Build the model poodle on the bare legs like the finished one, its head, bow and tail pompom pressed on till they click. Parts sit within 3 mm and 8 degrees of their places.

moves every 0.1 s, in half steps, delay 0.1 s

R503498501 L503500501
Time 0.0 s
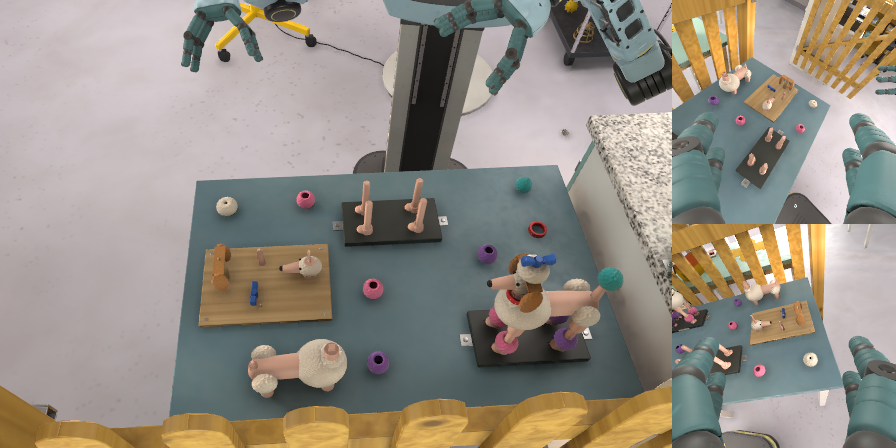C555 R448666463510556418402521502112t519434631i519566631m481566631r481434631e468692552 L556638429426558466445478581112t519566631i519434631m481434631r481566631e646665451

B501497504
B503490514
B507481528
B510472541
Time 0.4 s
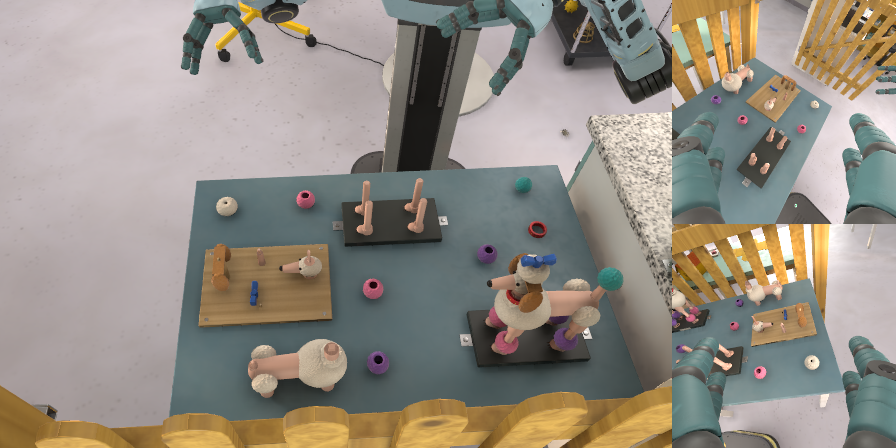C555 R448665459512556418402521500112t519434631i519566631m481566631r481434631e466692550 L557638429427558464443477579112t519566631i519434631m481434631r481566631e645665452

B513463552
B516457561
L496498503 B518453568
B520450572
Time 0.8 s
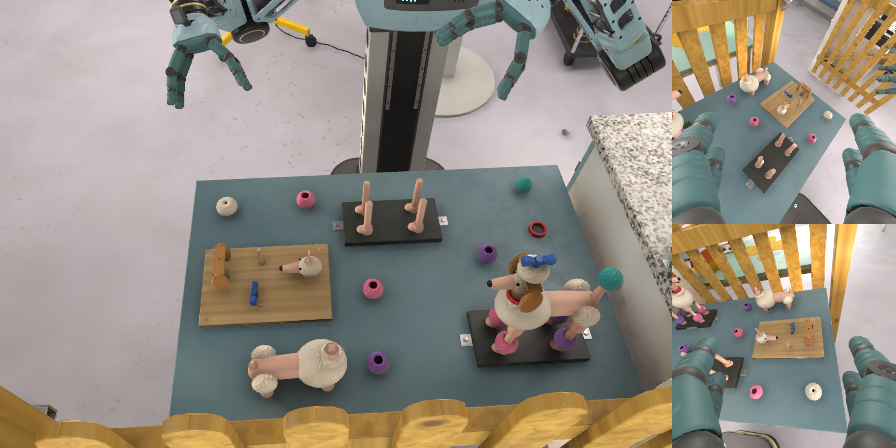C555 R445666435526556421404521483112t519434631i519566631m481566631r481434631e449692531 L557638424434558452430478568112t519566631i519434631m481434631r481566631e642665461

B520449573
B520450572
B518453568
B516458562
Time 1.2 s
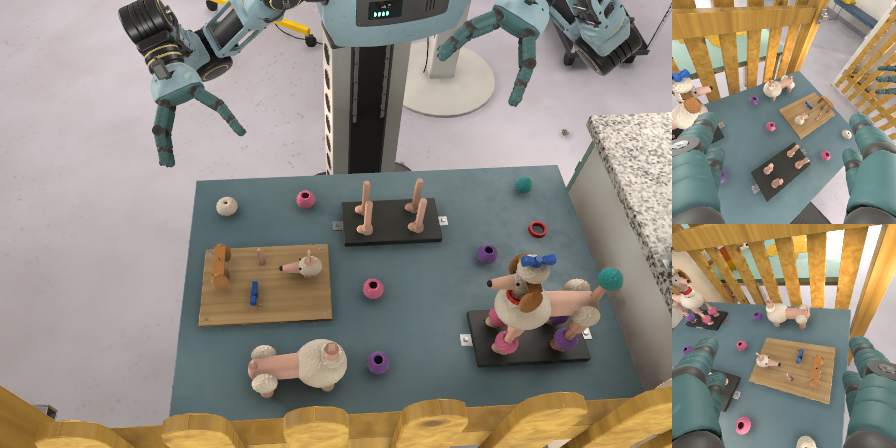C555 R447666403543556429410522462112t519434631i519566631m481566631r481434631e431692498 L559638417446558439417478551112t519566631i519434631m481434631r481566631e634665472

B514464553
B511471542
B507480529
B503489515
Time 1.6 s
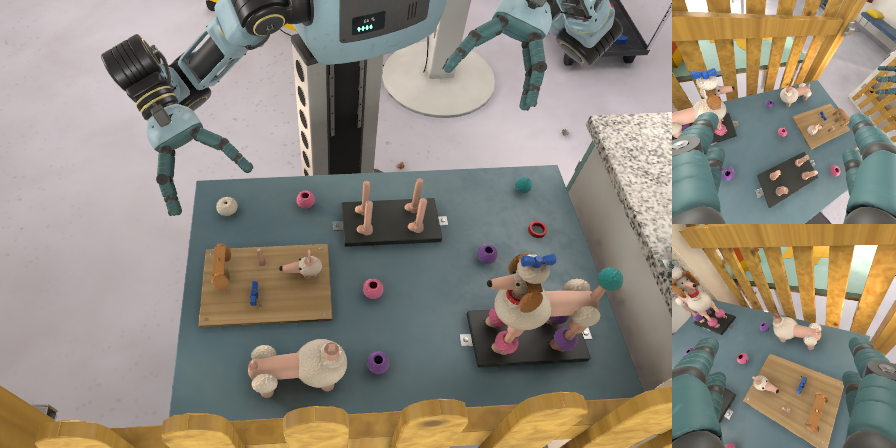C555 R453666383553556437417522449112t519434631i519566631m481566631r481434631e422692471 L562638413456558431410478538112t519566631i519434631m481434631r481566631e627665480

L502498507
hold
R501498504
hold
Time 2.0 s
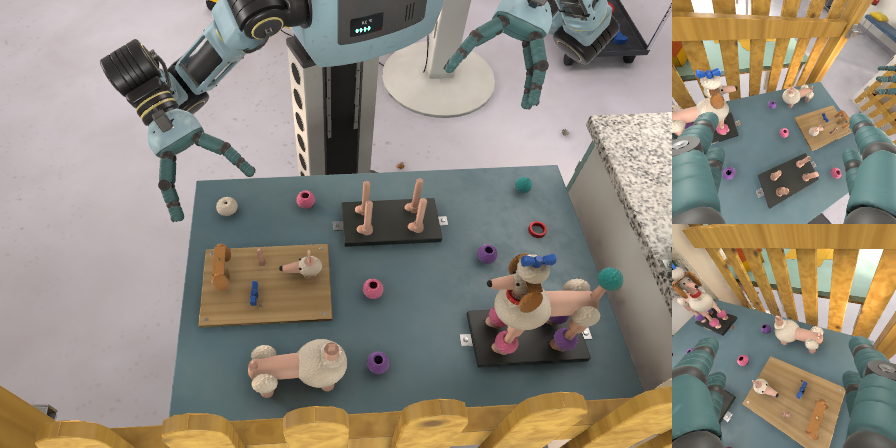C555 R454666381554556437417521448112t519434631i519566631m481566631r481434631e421692467 L563638414457558430410478537112t519566631i519434631m481434631r481566631e625665481

hold
hold
hold
hold
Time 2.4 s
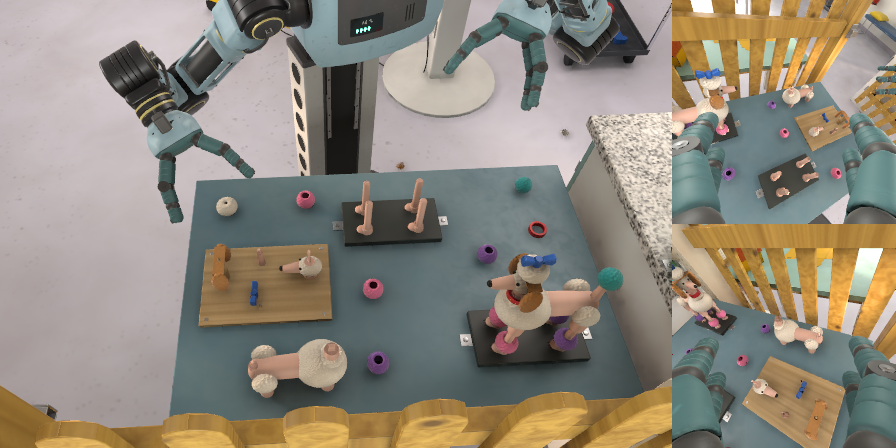C555 R454666381554556437417521448112t519434631i519566631m481566631r481434631e421692467 L562638413457558431410478537112t519566631i519434631m481434631r481566631e625665481

hold
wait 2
R501498502501500498500
R510494503502500492500
R524488503504500480500e500500500
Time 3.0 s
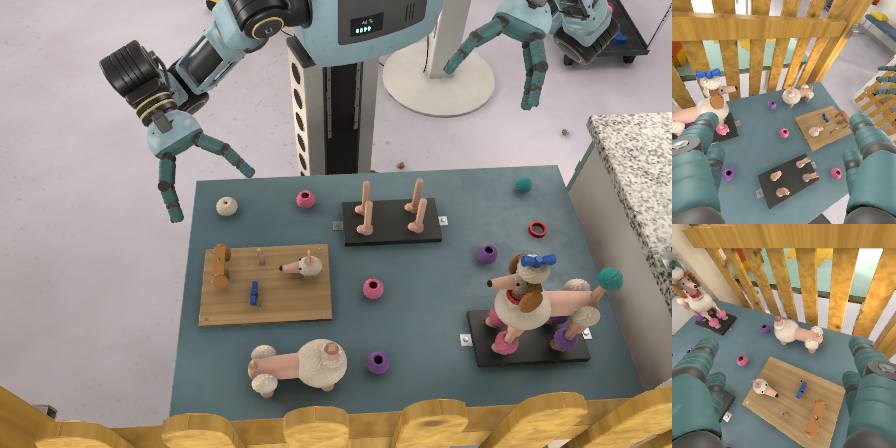C555 R454666381554556437417522448112t519434631i519566631m481566631r481434631e421692467 L562638413457558431410478537112t519566631i519434631m481434631r481566631e625665481

R543478502508502465500e498498501
R561466505515502446500e497498503
R576452509525500428500e497498503
R587438514536498410500e499498504
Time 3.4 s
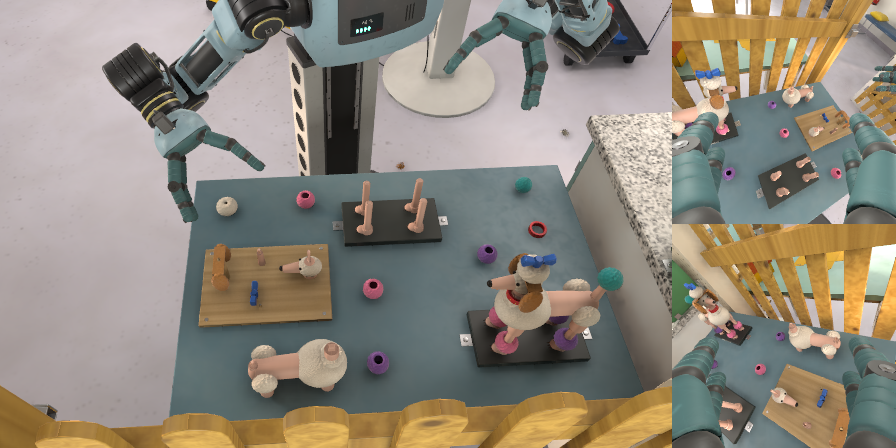C555 R460663381563549439422538450112t519434631i519566631m481566631r481434631e421692467 L562638413457558431410478537112t519566631i519434631m481434631r481566631e625665481

R591424517549498393500e499498504
R590410521566494377500e498500506
R578396524587488362500e498500506
R560386521607480351500e498498506
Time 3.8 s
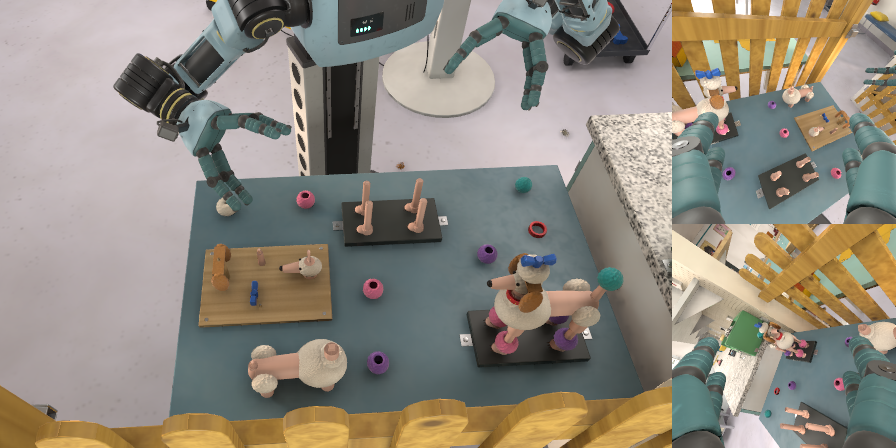C555 R476651384583521449458584466112t519434631i519566631m481566631r481434631e420691468 L562638413457558431410478537112t519566631i519434631m481434631r481566631e625665481

R535384510626470342500e498498506
R509392492642460337500e498498508
R482412470656450332500e500500506
R460442445668442327500
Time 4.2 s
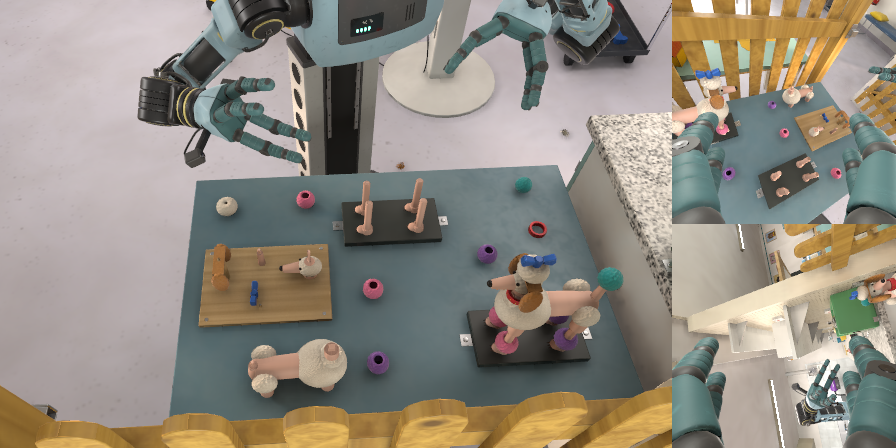C555 R484634386589480459531593521112t519434631i519566631m481566631r481434631e419690468 L562638413457558431410478537112t519566631i519434631m481434631r481566631e625665481

R448482421675434323500
R444530403677432322500
R449580394678434320500
R464630398675440321500
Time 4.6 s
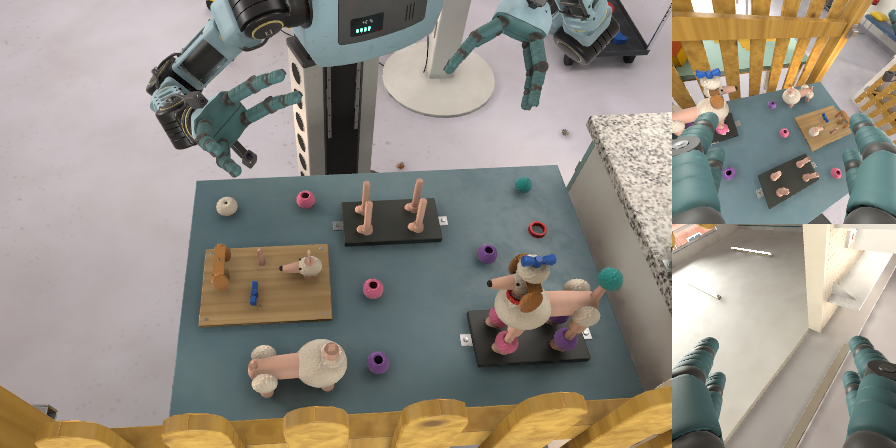C555 R476624374560445441547465581112t519434631i519566631m481566631r481434631e419690470 L562638413457558431410478537112t519566631i519434631m481434631r481566631e625665481

R483668414672452326500e500500508
R500696442667466335500e497496510
R506712473663486349500e488488511
R497714503656506376500e482480512
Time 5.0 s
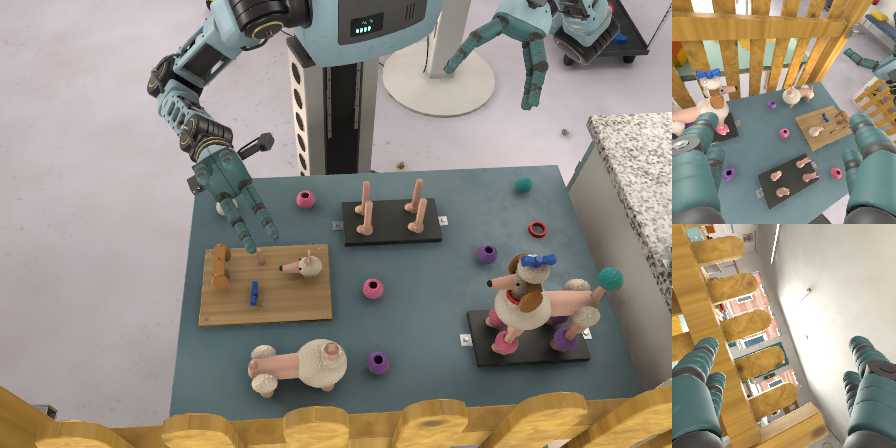C555 R471649357538474411454411507112t519434631i519566631m481566631r481434631e419689471 L562638413457558431410478537112t519566631i519434631m481434631r481566631e625665481

R481698532644518412500
R466670553625522446500
R461636566606518472500
R464602569585512487500
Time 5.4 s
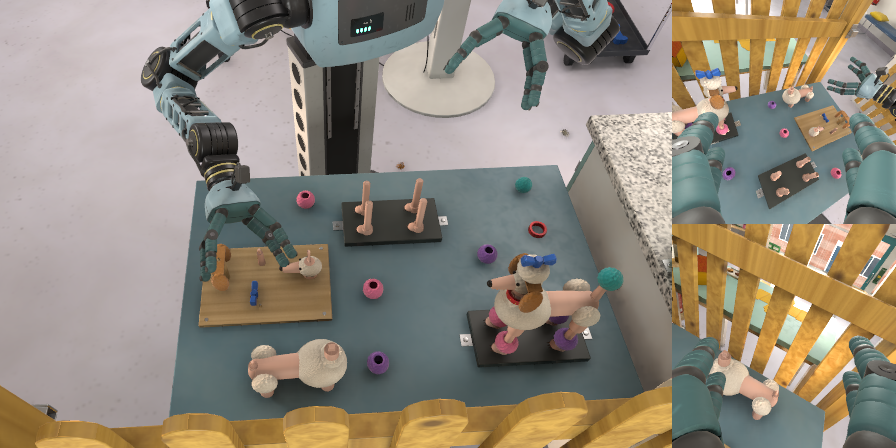C555 R468684359532532411414472458112t519434631i519566631m481566631r481434631e415686474 L562638413457558431410478537112t519566631i519434631m481434631r481566631e625665481

R472572563566506494500e484478504
R479548552549502497500
R487530538534500499500
hold
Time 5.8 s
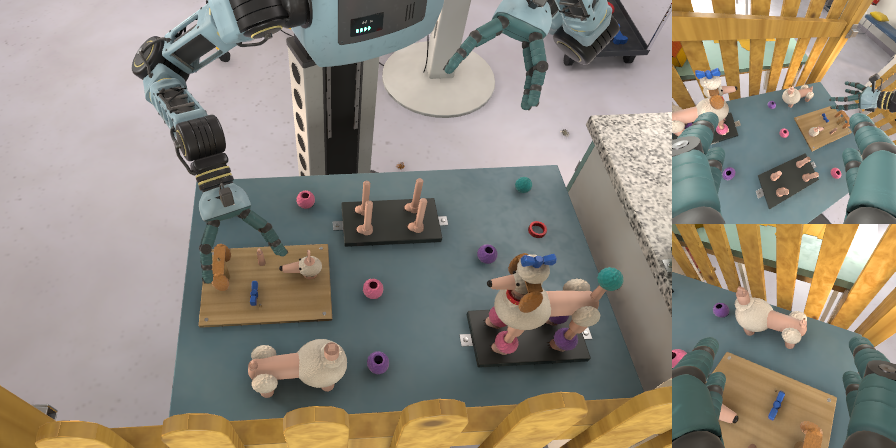C555 R463700370531564430410496456112t519434631i519566631m481566631r481434631e412682476 L562638413457558431410478537112t519566631i519434631m481434631r481566631e625665481

hold
R499500504
hold
hold
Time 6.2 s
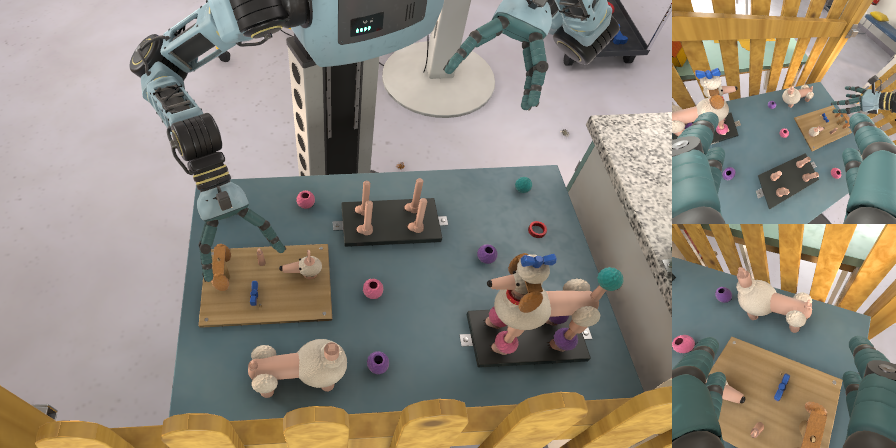C555 R462702373532569435410500456112t519434631i519566631m481566631r481434631e412681476 L562638413457558431410478537112t519566631i519434631m481434631r481566631e625665481

hold
hold
R501496504
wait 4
L495498503501500502500
L480498505504504514500
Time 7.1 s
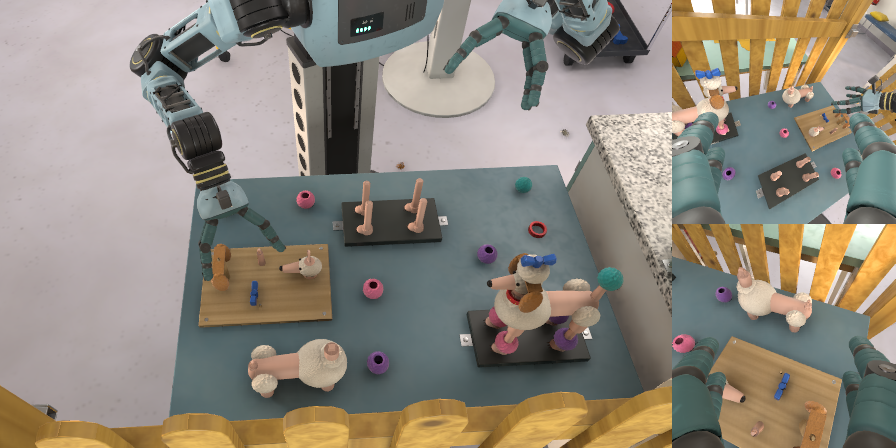C555 R462702373531569435410500456112t519434631i519566631m481566631r481434631e412681476 L562638413457558431410478537112t519566631i519434631m481434631r481566631e625665481

L455496506512508532500e490510493
L424492512523514558500e487518494
L395480518537518583500e480524490
L374460527554522609500e470534487
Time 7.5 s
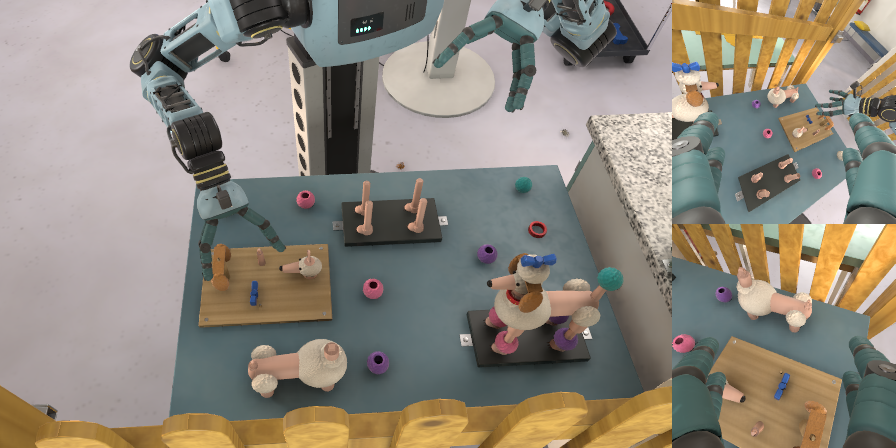C555 R462702373531569435410500456112t519434631i519566631m481566631r481434631e412681476 L556638414446554436416462538112t519566631i519434631m481434631r481566631e624666480

L368432531577526632500e463540485
L381402533602530654500e454548485
L410376518629534670500e448554487
L454360487654540681500e439560489
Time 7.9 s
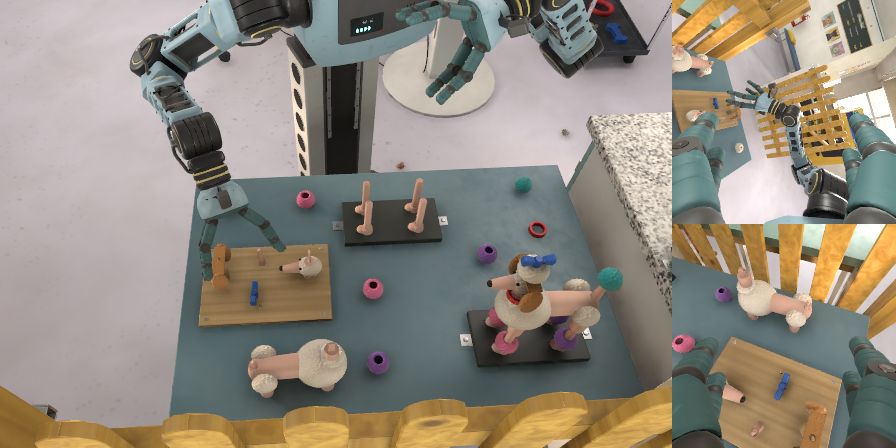C555 R462702373531569435410500456112t519434631i519566631m481566631r481434631e412681476 L536630418415530457457413525112t519566631i519434631m481434631r481566631e618672477

L504366441678550688500e430562491
L551402386697560693500e423564493
L580466334708568698500e418562497
L588552294712570699500
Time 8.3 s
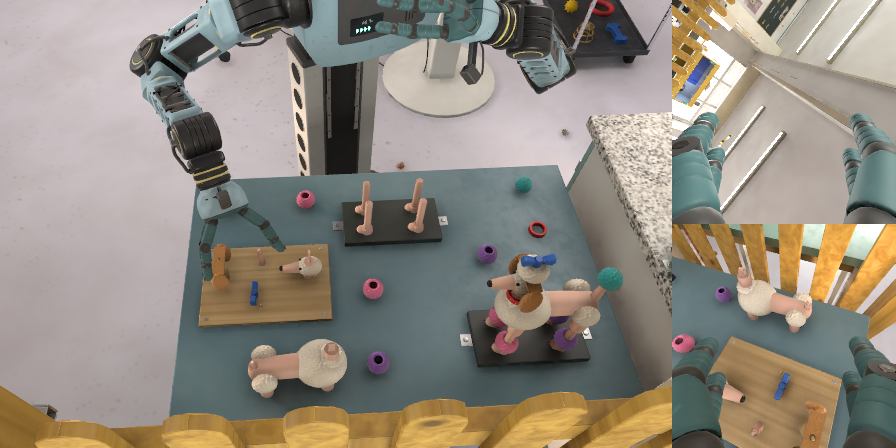C555 R462702373531569435410500456112t519434631i519566631m481566631r481434631e412681476 L530604412416453472552449431112t519566631i519434631m481434631r481566631e608680475

L568648282712568699500
L529734302709560694500e410550508
L479796348703548685500e416542511
L434824409696532668500e423532509
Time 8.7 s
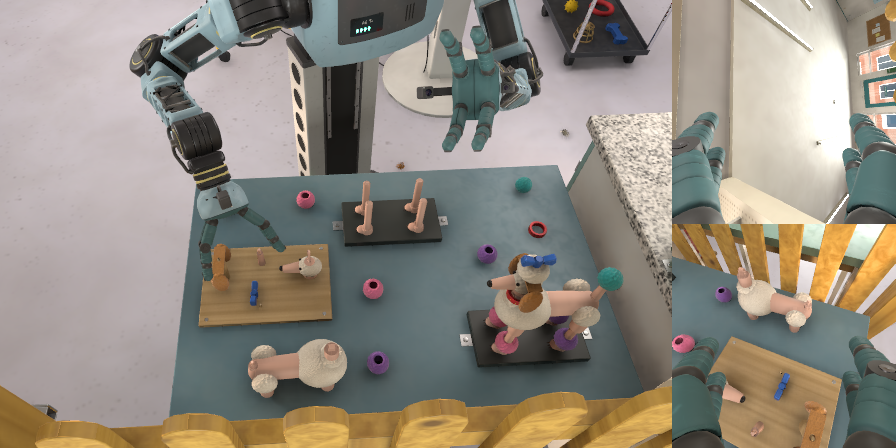C555 R462702373531569435410500456112t519434631i519566631m481566631r481434631e412681476 L543620376464447423494584445112t519566631i519434631m481434631r481566631e594690475

L408820466683514639500e435520502
L406790511666500605500e452504493
L422748540644492572500e469492485
L443700555620486546500e480486482
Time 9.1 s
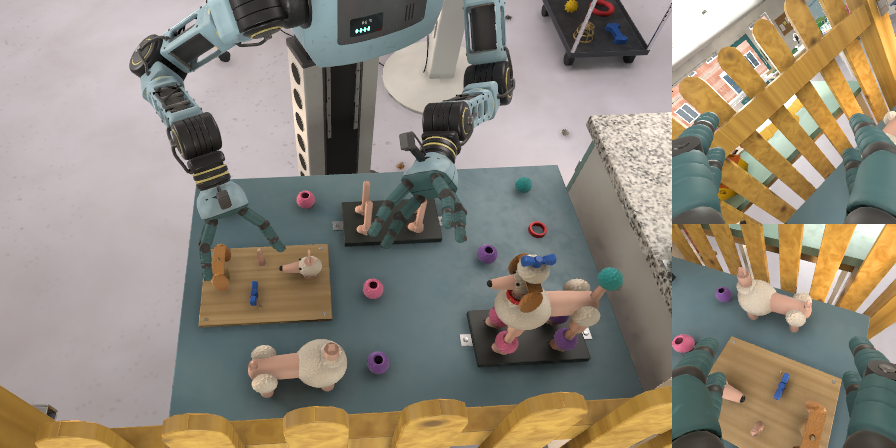C555 R462702373531569435410500456112t519434631i519566631m481566631r481434631e412681476 L531674364469519407422552536112t519566631i519434631m481434631r481566631e583694476

L463652558596486529500e487486482
L477604552570488518500e490488483
L488562536545492509500e493492488
L494530521e496494493
